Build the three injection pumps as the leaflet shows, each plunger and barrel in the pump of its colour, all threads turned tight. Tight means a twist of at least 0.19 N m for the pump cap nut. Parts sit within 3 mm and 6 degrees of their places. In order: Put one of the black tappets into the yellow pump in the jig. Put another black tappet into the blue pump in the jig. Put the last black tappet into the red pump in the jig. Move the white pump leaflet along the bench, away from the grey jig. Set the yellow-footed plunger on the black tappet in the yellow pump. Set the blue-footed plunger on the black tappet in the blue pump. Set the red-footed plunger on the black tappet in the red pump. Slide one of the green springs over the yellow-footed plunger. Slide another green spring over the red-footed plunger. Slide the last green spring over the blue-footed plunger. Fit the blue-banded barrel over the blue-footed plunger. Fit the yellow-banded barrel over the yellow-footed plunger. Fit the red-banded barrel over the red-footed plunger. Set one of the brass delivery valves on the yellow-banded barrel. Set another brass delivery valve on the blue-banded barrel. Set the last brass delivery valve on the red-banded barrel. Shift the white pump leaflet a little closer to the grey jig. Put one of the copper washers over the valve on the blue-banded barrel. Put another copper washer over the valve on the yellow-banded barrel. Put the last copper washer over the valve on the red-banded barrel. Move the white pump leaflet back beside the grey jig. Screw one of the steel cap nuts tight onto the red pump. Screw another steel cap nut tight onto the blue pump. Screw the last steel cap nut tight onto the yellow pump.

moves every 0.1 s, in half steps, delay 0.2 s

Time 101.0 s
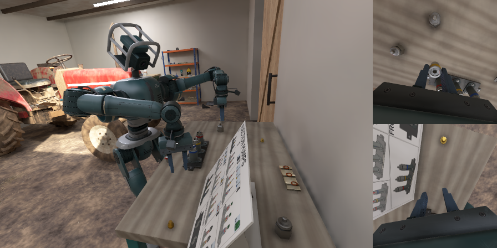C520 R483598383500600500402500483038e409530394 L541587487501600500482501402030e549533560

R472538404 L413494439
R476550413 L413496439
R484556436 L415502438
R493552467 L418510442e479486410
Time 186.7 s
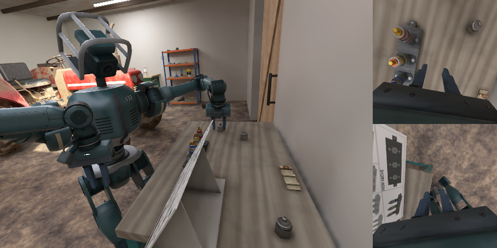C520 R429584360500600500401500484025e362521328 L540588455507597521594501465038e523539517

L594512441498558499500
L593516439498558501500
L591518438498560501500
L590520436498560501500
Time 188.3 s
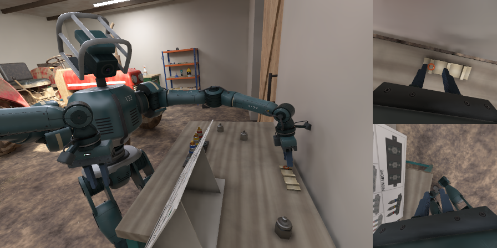C520 R429584360500600500401500484025e362522328 L596613408516599495472500404038e530549459

hold
L501504504
L502512508
L503518512
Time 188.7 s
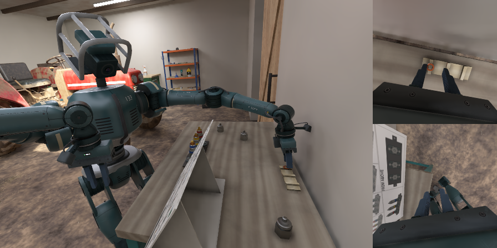C520 R429584360500600500401500484025e362522328 L596613408517599495472500404038e530549459

L503522512
L502520508498502499500
L502520506
L501514504500500500479
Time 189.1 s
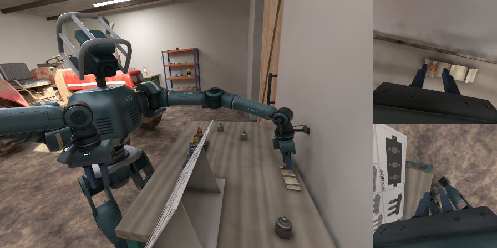C520 R429584360500600500401500484025e362522328 L597617410517598495471500404038e531551461

hold
hold
hold
hold
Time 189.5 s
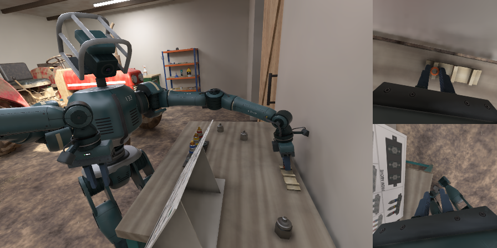C520 R429584360500600500401500484025e362522328 L597619411517598495472500404021e530552461

hold
L500492500500498500500
L498472501500492500500
L492450508500480500500
L477428523500460500500
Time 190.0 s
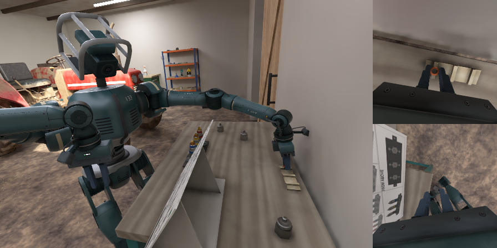C520 R429584360500600500401500484025e362522328 L596615411517598495476500403021e531550462

L459422540500442500500
L440430554499436502500
L428444563499434502500e498450590
L423454569501434502500
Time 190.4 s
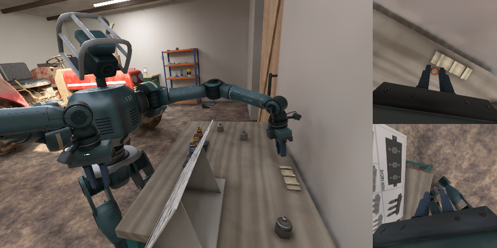C520 R429584360500600500401500484025e362522328 L589601418518598501511499401021e532539476

L420462570501434502500
L420468570501432502500
L418472572501432502500
L417476575501432502500
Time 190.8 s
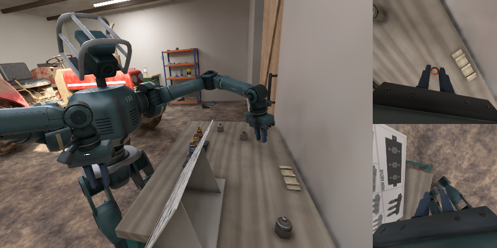C520 R429584360500600500401500484025e362522328 L572592433516598509557499418021e529533495

L414480573499434504500
L414484573499434504500
L414486573501432502500e470522572
L414488573501432502500
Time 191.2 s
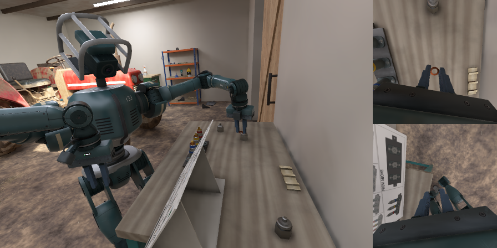C520 R429584360500600500401500484025e362522328 L552588450508599515592499460021e524536512

L414490573501434504500
L412492574501434504500
L421496567501438502500
L436498553501450502500
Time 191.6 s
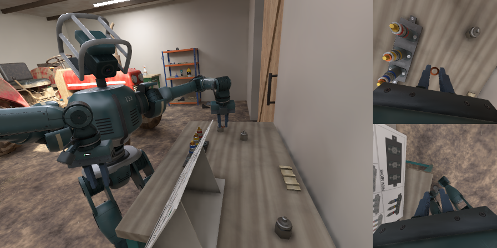C520 R429584360500600500401500484025e362522328 L535586464501599516600499502021e516545527

L448500543501458504500
Re500500500 L451500540503460503500e464520535
L443506551502454501500e449512547
L432512560502446499500e427514559
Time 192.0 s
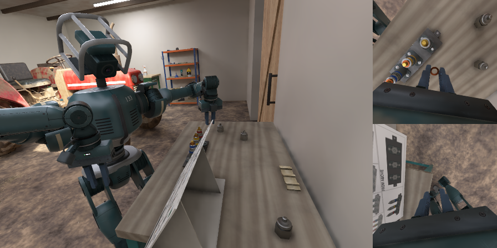C520 R429584360500600500401500484025e362522328 L521586475494599515592500539021e508553536

L444522546500456500500e433512550
L471530523501474502500e458498528
L491524507501490502500e481494514
L498512501e493498506
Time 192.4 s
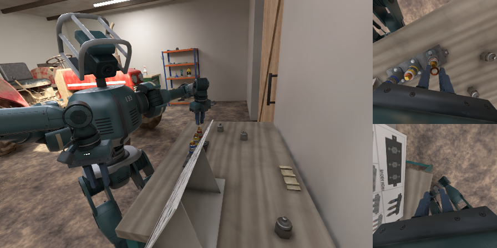C520 R429584360500600500401500484025e362522328 L512591483489599513578500562021e495555546

Le499502502
hold
hold
L500504500
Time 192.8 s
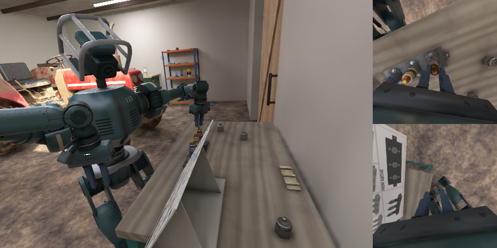C520 R429584360500600500401500484025e362522328 L512592483490599513578500562021e494554546

L498508501
L498510501e495492504
L498512501e493488506
L498512501e495490504
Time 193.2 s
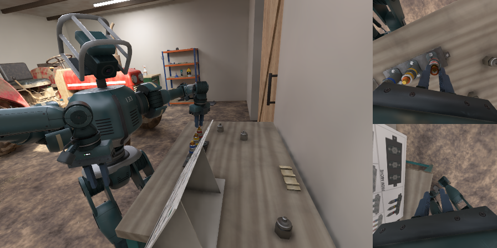C520 R429584360500600500401500484025e362522328 L511594483489599513578500562021e494554547

L500512500e497496503
L500510500
L500510500
L500510500
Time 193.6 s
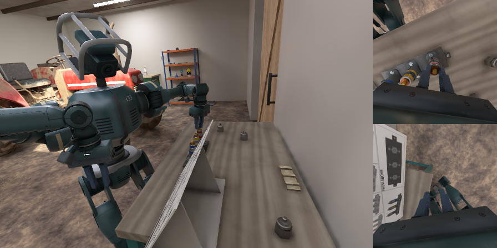C520 R429584360500600500401500484025e362522328 L511596483489599513578500562021e493552547

hold
L500502500
hold
hold
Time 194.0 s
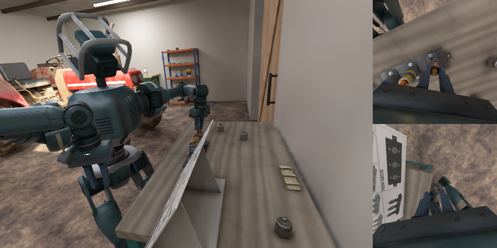C520 R429584360500600500401500484025e362522328 L511597483490599513578500562021e493552547

L500500500500500500513
hold
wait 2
L500496500500500500521
L500480500
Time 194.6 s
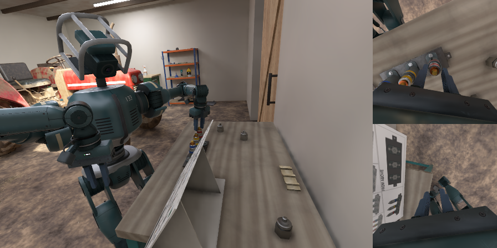C520 R429584360500600500401500484025e362522328 L511597483490599513578500562034e493552547

L501458498498502501500
L503432489492506500500
L501412475485512500500
L500408454484516500500
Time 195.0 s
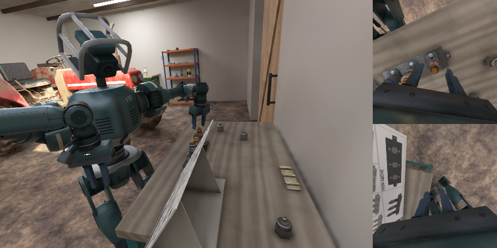C520 R429584360500600500401500484025e362522328 L511588482490599511580502560055e494552546

L500414438484518502500
L500424423482518503500
L499432413480518503500
L499442405481518505500
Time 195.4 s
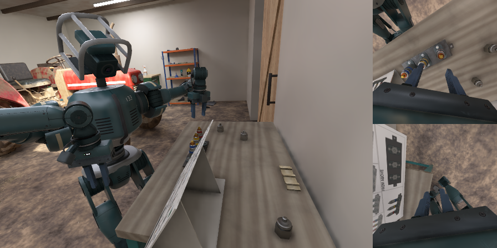C520 R429584360500600500401500484025e362522328 L511570470490599499587509549055e506549538

L500450401483516505500
L499456397483516505500
L498460395483518507500
L498466395481518507500
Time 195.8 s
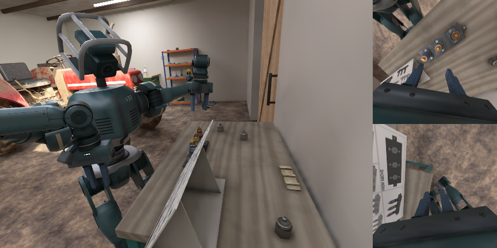C520 R429584360500600500401500484025e362522328 L511559452487598489591517538055e520542521

L498470393481516507500
L498474393483516507500
L497476391484516509500
L497480391482518509500e516484423
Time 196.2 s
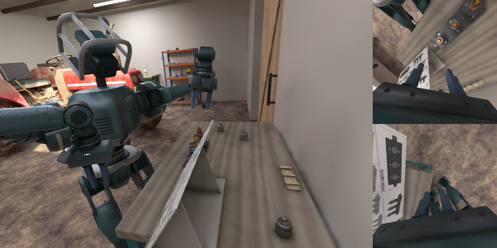C520 R429584360500600500401500484025e362522328 L511552429479595479594526523055e528538503

L497482391482518509500
L496484393484516509500
L497490391484516511500
L497492391484516511500
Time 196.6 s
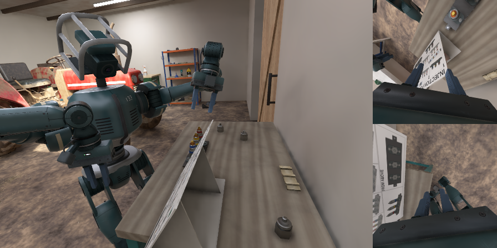C520 R429584360500600500401500484025e362522328 L510547403468590470594535505055e531535485

L498496393484516511500
L497500391487516512500
L497506391487516512500
L497514397487516512500
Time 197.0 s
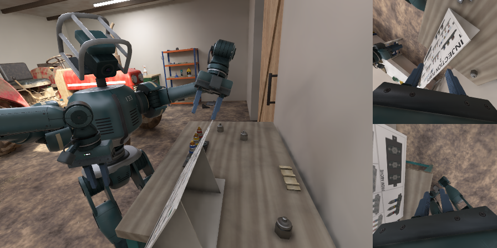C520 R429584360500600500401500484025e362522328 L509546379456583466590543490055e530536465

L497522407487516512500
L498528434490512509500
L500528463493508506500
L502516485
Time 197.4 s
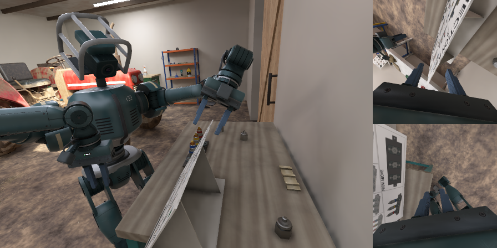C520 R429584360500600500401500484025e362522328 L508551360445576466584549476055e525539447

hold
hold
hold
hold
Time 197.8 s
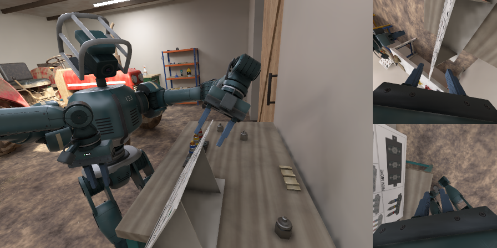C520 R429584360500600500401500484025e362522328 L508553358444575465583550474055e524540446

L493510496
L483522492
L475532486
L473536485
L473534485
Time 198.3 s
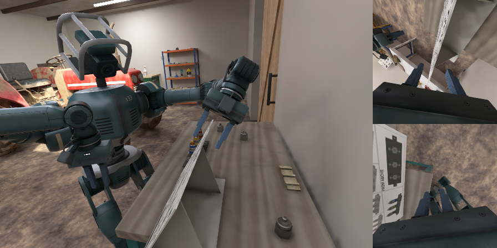C520 R429584360500600500401500484025e362522328 L505556356444575465583550474055e524542445

L480526489
L483522490501500502500
L486520494
L490512494
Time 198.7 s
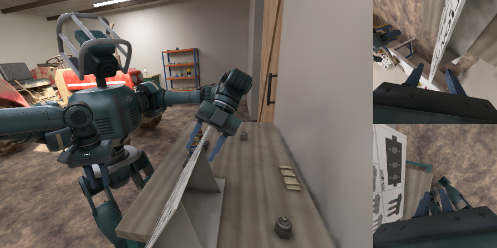C520 R429584360500600500401500484025e362522328 L501563353444575465582550474055e524545444

hold
hold
L502498501500500500460
L502498501500500500460
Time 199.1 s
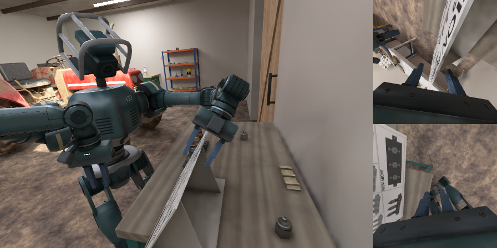C520 R429584360500600500401500484025e362522328 L499564353443575465582550474055e524546444

L500500500500500500460
L500500500500500500460
hold
L500500500
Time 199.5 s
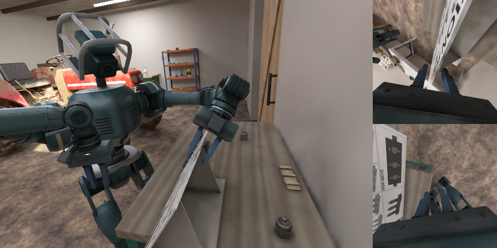C520 R429584360500600500401500484025e362522328 L500564353443575465582550474027e524546444

hold
hold
hold
hold
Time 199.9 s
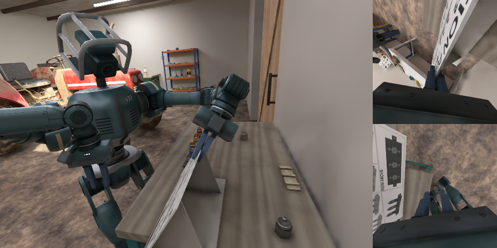C520 R429584360500600500401500484025e362522328 L499564353443575465582550474003e524546444

L500498500
L499484498
L499468498
L500456500
L501456502
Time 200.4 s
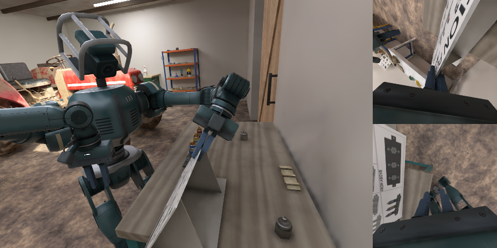C520 R429584360500600500401500484025e362522328 L500561353444575466583550474003e524544443

L500472500
hold
hold
hold
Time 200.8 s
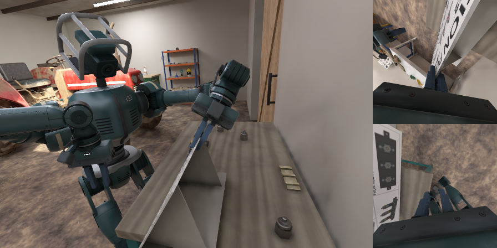C520 R429584360500600500401500484025e362522328 L499555353444575465583550474003e523541442

L520498499500500500500
L542498495499500498500
L564498493499500496500
L578496491498498494500
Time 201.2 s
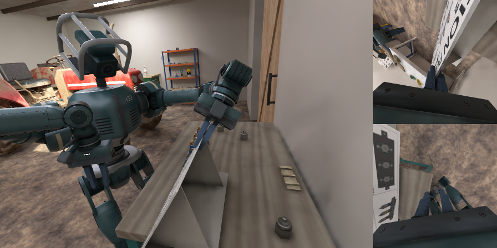C520 R429584360500600500401500484025e362522328 L504555352444575465583549474003e522541441

L587496501498498492500
L585496514498498492500
L569492541498498494500
L550490567498498494500
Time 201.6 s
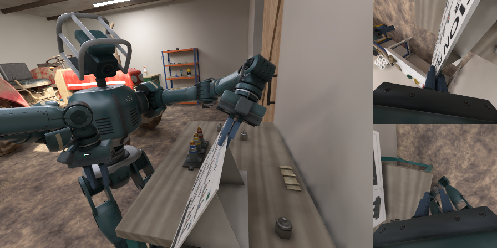C520 R429584360500600500401500484025e362522328 L521555353448578464585544473003e519537437

L532490585498498494500
L520492588498498494500
L516492587498500494500
L516490587498500494500e525502591
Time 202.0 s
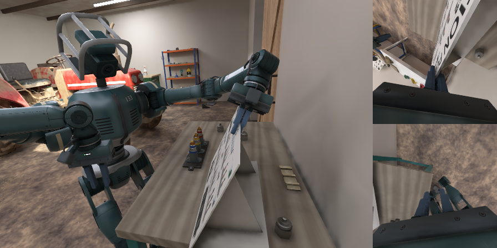C520 R429584360500600500401500484025e362522328 L530553371454580462589539474003e528539454

L516490589498500494500
L516490589498500494500
L518490588498498494500
L518490588498498494500
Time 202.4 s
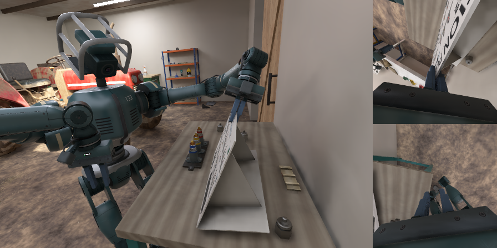C520 R429584360500600500401500484025e362522328 L533552388458581460590534474003e532540473

L516490589498500492500
L518492586498500492500
L517500585498500494500
L515512579501500496500
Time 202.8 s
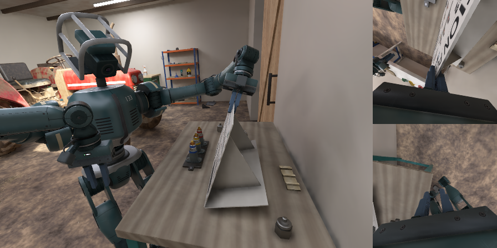C520 R429584360500600500401500484025e362522328 L537550409463583458593528474003e532541491

L509522556
L504528530500500500500
L501526512
L502522506500500500510
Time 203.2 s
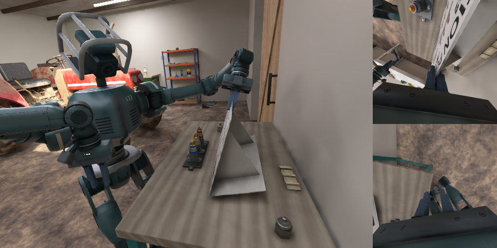C520 R429584360500600500401500484025e362522328 L539555419465583458593526474003e529544502

L501512502
L500504500
L500502500502500499500
L504502499
